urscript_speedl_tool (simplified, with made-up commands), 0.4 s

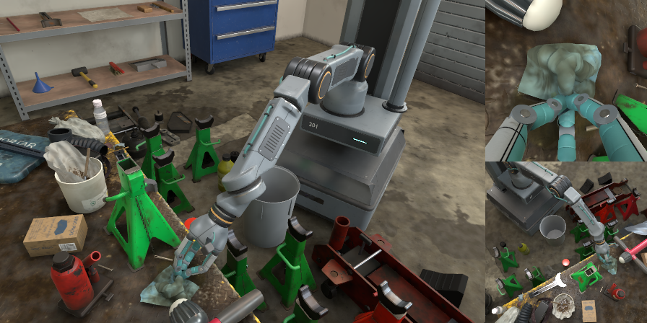R -114 672 468, -54 75 -38, -74 -21 64, 0, tips 0 -6 148, 7 2 149, -8 6 149. Camera 980, 2 60 80, 100 -4 0

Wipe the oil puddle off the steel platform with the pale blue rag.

speedl(in_tool([-0.002, 0.032, 0.005, 0.00, 0.01, 0.00]), a=5)
rq_move(252)
set_thumb([0.000, 0.000, 0.000])
set_index([0.000, 0.000, 0.000])
set_middle([0.000, 0.000, 0.000])
